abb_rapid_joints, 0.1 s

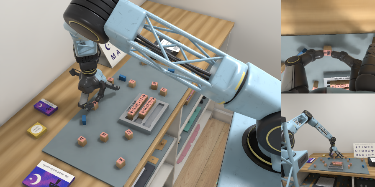R joints -4 64 -36 93 50 41 47, 724 -259 36, -1 -3 -100, -22 -98 4, 19, tips 0 -24 158, 30 123 158, 0 18 160, -30 122 159. Torso joints 662. Base. Camera 199 599 996, 26 -69 -67, -94 -35 0
MoveAbsJ [-4.2,64.0,-36.1,92.6,50.1,40.6,46.5], vmax, fine, tool0;
g_MoveTo 19.0;
Set_thumb [0.0,-24.2,157.7];
Set_index [30.3,123.2,158.5];
Set_middle [0.0,18.1,159.8];
Set_ring [-30.3,121.9,159.5];
Set_torso [662.2];
Set_base [0.0,0.0,0.0];

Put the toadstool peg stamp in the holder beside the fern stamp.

MoveAbsJ [-4.2,63.9,-36.2,92.6,50.0,40.7,46.6], vmax, fine, tool0;
g_MoveTo 3.8;
Set_thumb [0.0,-21.3,157.0];
Set_index [30.3,116.3,163.8];
Set_middle [0.0,14.4,158.3];
Set_ring [-30.3,116.2,164.2];
